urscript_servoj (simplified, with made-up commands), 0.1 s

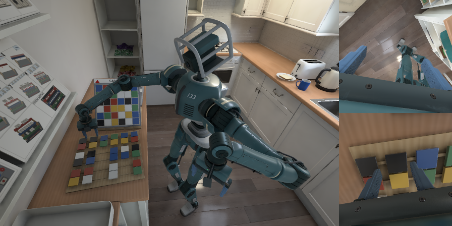R joints 85 27 -110 43 -76 73 115, 614 -301 60, -1 0 -100, -98 19 1, 57. L joints 124 97 -96 128 -75 114 -125, 271 401 295, 0 0 -100, 34 -94 0, 110. Torso joints 472. Base. Camera 575 602 876, -41 -67 -62, -87 49 4
right: servoj([1.4858, 0.4710, -1.9133, 0.7421, -1.3318, 1.2688, 2.0130])
right: rq_move(123)
left: servoj([2.1688, 1.6881, -1.6767, 2.2333, -1.3106, 1.9973, -2.1864])
left: rq_move(0)
set_torso([0.472])
set_base([0.000, 0.000, 0.0000])

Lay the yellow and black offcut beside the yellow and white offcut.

right: servoj([1.4711, 0.4269, -1.9142, 0.7189, -1.3307, 1.2602, 2.1138])
